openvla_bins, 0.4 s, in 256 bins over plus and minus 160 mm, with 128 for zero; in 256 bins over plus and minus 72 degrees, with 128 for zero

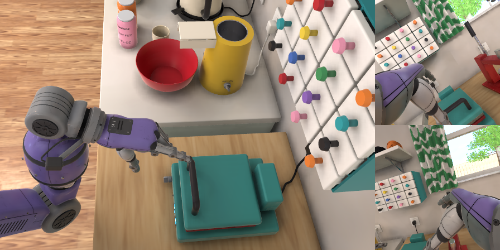R -32 235 396, 30 -36 89, 95 1 -31, 96, tips 15 -12 123, 21 106 124, 4 106 125, -13 107 122. L -53 75 658, 44 54 72, -90 21 39, 72, tips 15 12 123, 15 -105 124, 6 -43 74, -10 -40 66. Camera 838, 8 -54 -84

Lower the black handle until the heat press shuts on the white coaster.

done
